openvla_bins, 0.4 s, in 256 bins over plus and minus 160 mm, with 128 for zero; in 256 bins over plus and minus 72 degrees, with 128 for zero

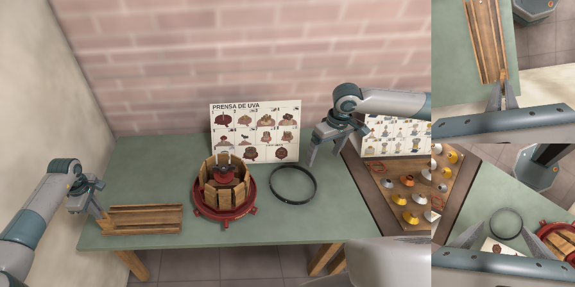R 389 51 872, 5 70 71, -93 30 -23, 108. L -428 260 882, 4 70 71, 1 71 -70, 9. Base. Camera 925, -5 -70 -71

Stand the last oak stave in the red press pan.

128 128 128 128 128 128 214 128 119 119 128 128 128 0 128 128 128
